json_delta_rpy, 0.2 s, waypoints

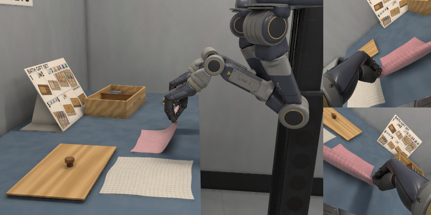R 346 -111 134, 8 5 -100, 100 -1 8, 0, tips 14 39 123, 21 47 125, 4 46 125, -13 47 121, -27 49 109. L 347 107 134, 8 -5 -100, -100 1 -8, 0, tips 14 -43 122, 22 -47 125, 3 -45 125, -13 -47 122, -28 -49 109. Base. Camera 301 1261 475, 8 -96 -26, -100 -8 2

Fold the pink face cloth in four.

{"right": {"position": {"x": -17.4, "y": 0.4, "z": -7.3}, "rotation": {"roll": -0.3, "pitch": -1.5, "yaw": 0.1}, "thumb": {"thumb_x": 5.7, "thumb_y": 31.5, "thumb_z": -16.1}, "index": {"index_x": -2.3, "index_y": -17.9, "index_z": -9.7}, "middle": {"middle_x": 0.9, "middle_y": -8.8, "middle_z": -5.8}, "ring": {"ring_x": 0.0, "ring_y": 0.8, "ring_z": 0.0}, "little": {"little_x": 0.1, "little_y": 0.0, "little_z": 0.0}}, "left": {"position": {"x": -17.5, "y": 0.5, "z": -8.3}, "rotation": {"roll": 0.3, "pitch": 2.2, "yaw": 0.0}, "thumb": {"thumb_x": 5.1, "thumb_y": -25.5, "thumb_z": -13.6}, "index": {"index_x": -3.5, "index_y": 18.6, "index_z": -10.0}, "middle": {"middle_x": 2.3, "middle_y": 6.9, "middle_z": -5.0}, "little": {"little_x": 0.0, "little_y": 0.1, "little_z": 0.0}}, "base": {"forward": -0.4, "left": 0.7, "turn_left": 0.0}}
